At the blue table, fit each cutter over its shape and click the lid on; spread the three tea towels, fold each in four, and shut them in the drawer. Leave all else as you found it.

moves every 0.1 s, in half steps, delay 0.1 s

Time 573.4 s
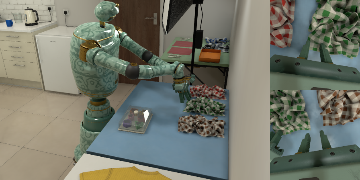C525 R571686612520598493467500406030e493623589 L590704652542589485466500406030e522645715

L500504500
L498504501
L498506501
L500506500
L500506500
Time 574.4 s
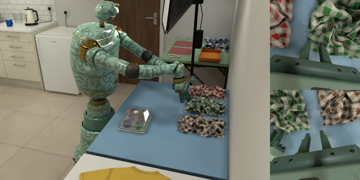C525 R571686612520598493467500406030e493623589 L590707651542589485466500406026e521645714

hold
hold
hold
L498502501501500502503
L498504501
L498506501500500500500
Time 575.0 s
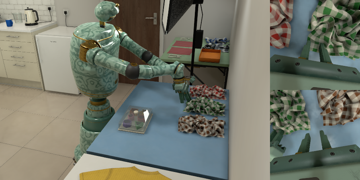C525 R571686612520598493467500406030e493623589 L591707652542590485466500406029e521644714

hold
L498506501500500500492
hold
hold
hold
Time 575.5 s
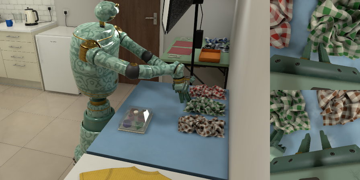C525 R571686612520598493467500406030e493623589 L590707651542589484466500406021e521645714

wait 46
L499504503501500502495
L499506503
hold
L498506501500500500497
hold
L499506503
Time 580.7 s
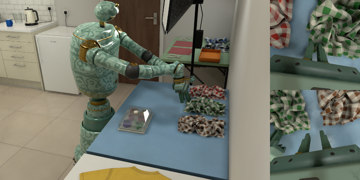C525 R571686612520598493467500406030e493623589 L590707651542590484466499406013e521644714

L499506503500498500497
hold
hold
hold
L499506503501500502497
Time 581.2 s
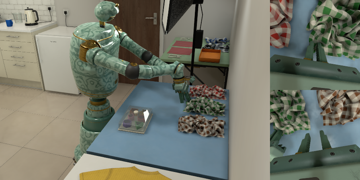C525 R571686612520598493467500406030e493623589 L590707651542589484467499406010e521645714

hold
hold
L499508503
L499506503502500499495
hold
hold
